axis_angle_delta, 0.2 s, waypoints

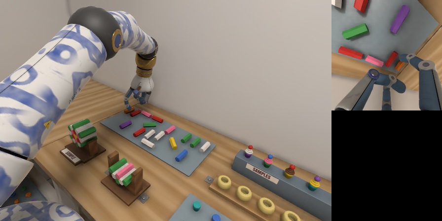R 671 175 872, 3 16 -99, 16 97 16, 58, tips 0 29 102, 36 20 147, -36 20 147. Base. Camera 81 -240 1252, 79 39 -48, 47 -88 7

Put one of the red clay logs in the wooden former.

position: -0.3 0.1 -0.4; rotation: -0.98 0.19 0.00 5.9; gripper: 5.8; thumb: 0.0 0.1 0.1; index: 0.0 0.0 0.0; middle: 0.0 0.0 0.0
base: 0.0 -0.1 0.0
